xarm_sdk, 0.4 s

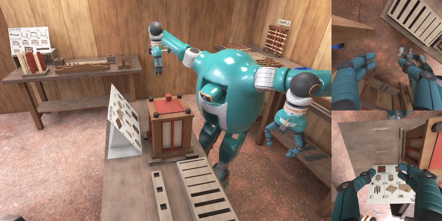R 268 -318 335, 1 1 -100, 50 87 2, 49, tips 0 -33 145, 12 33 146, -12 33 146. L 352 440 292, -1 0 -100, 1 -100 0, 49, tips 0 34 145, 12 -33 146, -12 -32 146. Base. Camera 989 567 766, -56 -63 -53, -75 67 -1
right.set_servo_cartesian([267.8, -318.4, 334.7, 179.1, 0.0, 150.2])
right.set_gripper_position(331)
right.move_thumb(0.0, -33.4, 144.9)
right.move_index(11.5, 32.9, 146.4)
right.move_middle(-11.5, 32.6, 146.1)
left.set_servo_cartesian([351.5, 440.4, 291.5, 180.0, 0.4, 0.8])
left.set_gripper_position(333)
left.move_thumb(0.0, 33.9, 145.3)
left.move_index(11.5, -32.6, 146.1)
left.move_middle(-11.5, -32.4, 146.3)
base.move(0.0, 0.0, 0.0)

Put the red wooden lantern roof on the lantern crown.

right.set_servo_cartesian([231.9, -405.0, 315.9, 179.7, 0.0, 150.1])
right.set_gripper_position(333)
right.move_thumb(0.0, -32.9, 144.8)
right.move_index(11.5, 33.0, 146.3)
right.move_middle(-11.5, 32.7, 146.1)
left.set_servo_cartesian([351.9, 440.4, 291.5, 180.1, 0.4, 0.8])
left.move_thumb(0.0, 33.7, 145.3)
left.move_index(11.5, -32.5, 146.0)
left.move_middle(-11.5, -33.1, 146.2)
base.move(0.0, 0.1, 0.0)
